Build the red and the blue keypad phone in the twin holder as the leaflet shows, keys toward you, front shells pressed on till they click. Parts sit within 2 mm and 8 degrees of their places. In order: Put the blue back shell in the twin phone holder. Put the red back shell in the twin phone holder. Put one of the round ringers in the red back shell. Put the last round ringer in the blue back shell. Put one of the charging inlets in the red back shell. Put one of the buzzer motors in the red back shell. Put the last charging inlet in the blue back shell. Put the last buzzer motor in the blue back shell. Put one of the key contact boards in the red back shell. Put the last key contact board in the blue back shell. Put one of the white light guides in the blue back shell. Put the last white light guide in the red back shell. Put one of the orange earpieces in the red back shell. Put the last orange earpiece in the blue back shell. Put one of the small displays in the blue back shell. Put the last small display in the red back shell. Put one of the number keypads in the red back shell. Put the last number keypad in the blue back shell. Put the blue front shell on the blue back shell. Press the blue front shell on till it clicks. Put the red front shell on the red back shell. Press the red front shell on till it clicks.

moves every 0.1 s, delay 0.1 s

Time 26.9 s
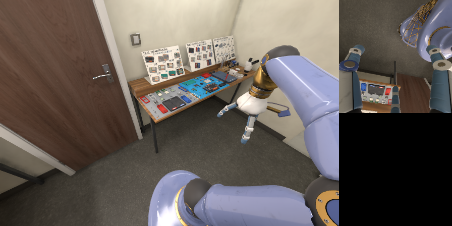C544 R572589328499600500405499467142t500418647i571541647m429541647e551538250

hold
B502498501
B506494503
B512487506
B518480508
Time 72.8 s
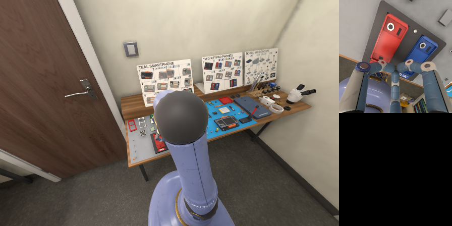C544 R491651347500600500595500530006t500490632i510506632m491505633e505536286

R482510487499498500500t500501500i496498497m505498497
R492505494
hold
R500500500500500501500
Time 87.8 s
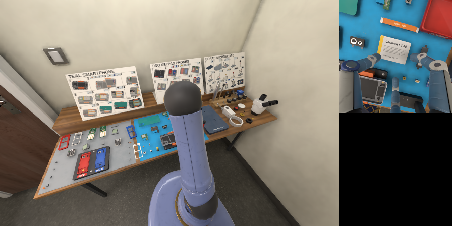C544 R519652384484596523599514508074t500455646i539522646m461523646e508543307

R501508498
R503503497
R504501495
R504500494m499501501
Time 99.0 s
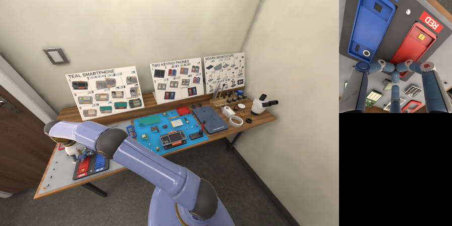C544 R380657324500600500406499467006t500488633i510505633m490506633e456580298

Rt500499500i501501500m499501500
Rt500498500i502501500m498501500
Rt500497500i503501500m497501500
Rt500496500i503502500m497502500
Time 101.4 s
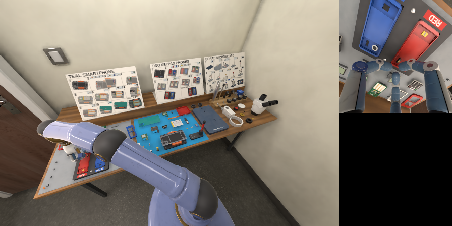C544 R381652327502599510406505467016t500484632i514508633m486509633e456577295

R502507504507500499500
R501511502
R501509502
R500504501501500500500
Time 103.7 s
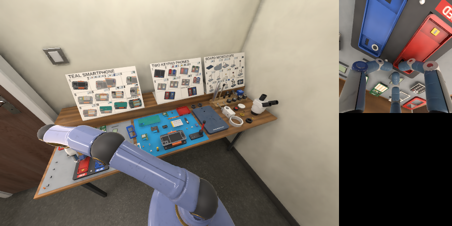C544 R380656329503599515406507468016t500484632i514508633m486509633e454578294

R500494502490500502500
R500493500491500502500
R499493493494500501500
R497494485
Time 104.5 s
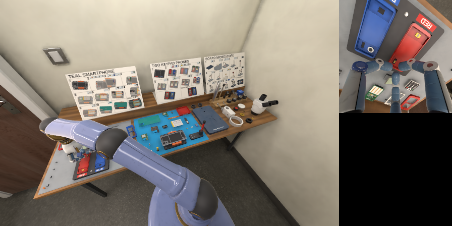C544 R380652324500600500406500467016t500484632i514508633m486509633e456579298

R500495499
R500491500
R500492500
hold
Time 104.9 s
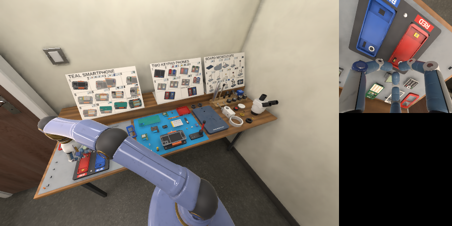C544 R379650324500600500406500467016t500484632i514508633m486509633e456579298

hold
hold
B500497500
B500490500
B500480500
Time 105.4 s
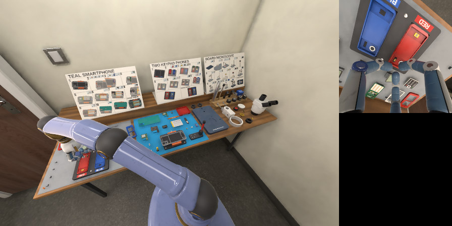C544 R380650324500600500406500467016t500484632i514508633m486509633e456579298

B500470500
B500461500
R501499500 B500452500
B500444500
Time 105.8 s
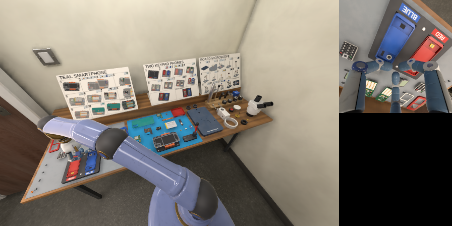C544 R380650324500600500406500467016t500484632i514508633m486509633e456579298

B500438500
B500434500
B501432500
B501430500
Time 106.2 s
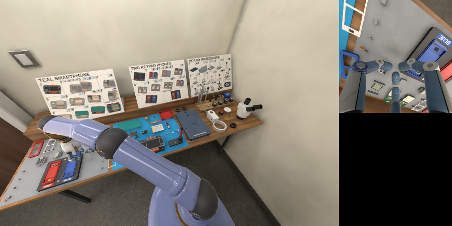C544 R380650324500600500406500467016t500484632i514508633m486509633e453578297

B500433500
B500435500
B500440500
B500445500
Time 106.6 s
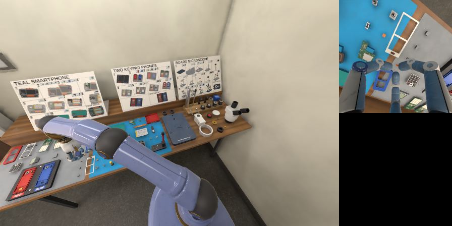C544 R380649324500600500406500467016t500484632i514508633m486509633e453579297

B500453500
B500462500
B500472500
B500482500
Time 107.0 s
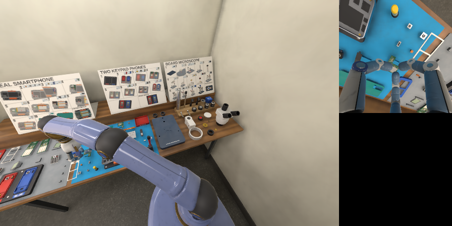C544 R380649324500600500406500467016t500484632i514508633m486509633e454578297

hold
hold
hold
hold
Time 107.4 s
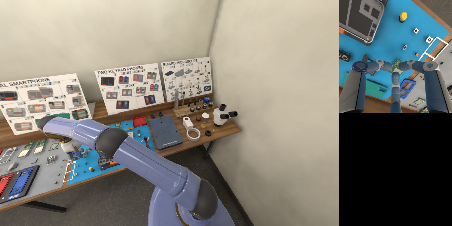C544 R380650324500600500406500467016t500484632i514508633m486509633e456578298

hold
hold
R503486501t500497500i503502500m497501499
R507472501500501500500t500491500i508505500m492504499
R513458502500502500500t500486501i512507500m488507500
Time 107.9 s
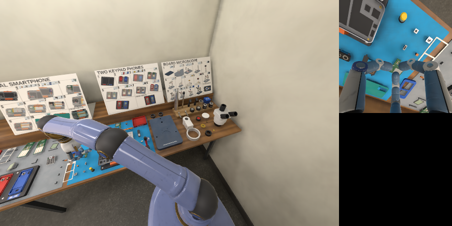C544 R380648324500600500406500467017t500484632i514508633m486509633e457578298

R518453503500503500500t500485504i515509505m485508505
R529456505500505500500t500486508i516509511m484509511
R539464507500507499500t500484513i514508512m486508512
R548474508500508499500t500482510i516509509m484509509
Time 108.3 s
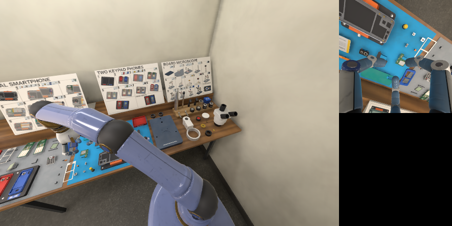C544 R386632325499600500405500470047t500469635i527516636m473516635e464566297

R552482509499509499500t500481505i515509504m484509504
R554488508499509499500t500482501i516509502m484510502
R555492509500509499500t500481499i516509500m484509500
R556496509500509499500t500483500i514508500m486508500
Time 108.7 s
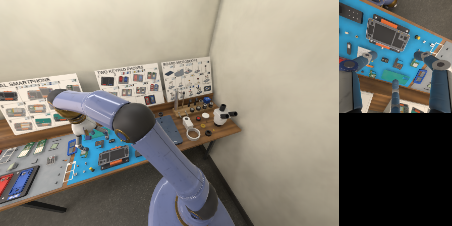C544 R409621329500600500401500484097t500444647i549528647m451528647e482549294

R556498509499509499500t500489500
R556499510499510499500
R556499509500510499500
R555499509500509499500
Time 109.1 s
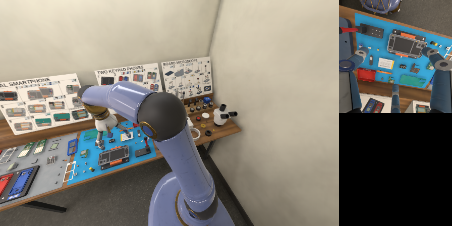C544 R432620334499600500400499497128t500427647i562536647m438536647e498539290

R556500509500509499500
R556500510499509499500
R555500510499509499500
R556500510500510499500
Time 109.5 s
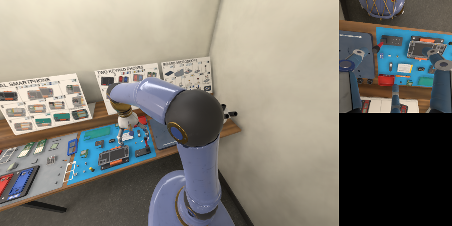C544 R455620338499600500401499510129t500427647i563536647m437536647e512535283

R555500509500509499500
R555500509500509499500
R556499509500509499500
R556499509500509499500
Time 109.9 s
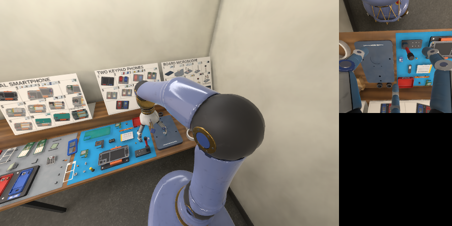C544 R479620342499600500403499524129t500427647i563536647m437536647e522533277

R555500510500509499500
R555500510500510499500
R555500509500510499500
R555500509500509498500
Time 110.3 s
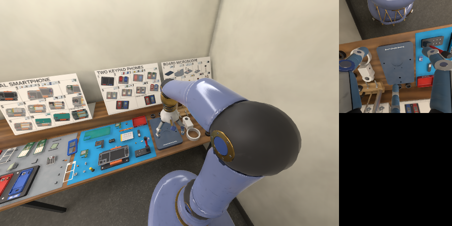C544 R502620346499600500407499537129t500427647i563536647m437536647e527532272

R556500510500509499500
R555500510500509499500
R556501510500510499500
R555503510500510499500
